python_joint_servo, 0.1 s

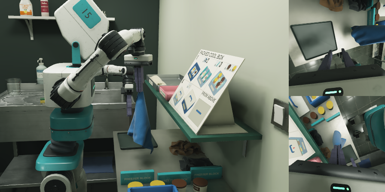R joints 137 24 -101 99 -50 93 14, 372 -72 392, 6 0 -100, -84 54 -5, 2. L joints 87 72 -83 132 -76 72 -120, 335 173 191, 2 -42 -91, 3 -91 42, 40. Torso joints 402. Base. Camera 259 -1348 673, 10 97 -24, 99 -10 1
right.servo_j([2.394, 0.427, -1.757, 1.725, -0.866, 1.617, 0.249])
right.gripper.move(0.002)
left.servo_j([1.523, 1.262, -1.442, 2.308, -1.319, 1.258, -2.087])
left.gripper.move(0.040)
torso.move(0.402)
base.move(0.000, 0.000, 0.000)

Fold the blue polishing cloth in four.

right.servo_j([2.394, 0.427, -1.758, 1.724, -0.866, 1.617, 0.250])
right.gripper.move(0.000)
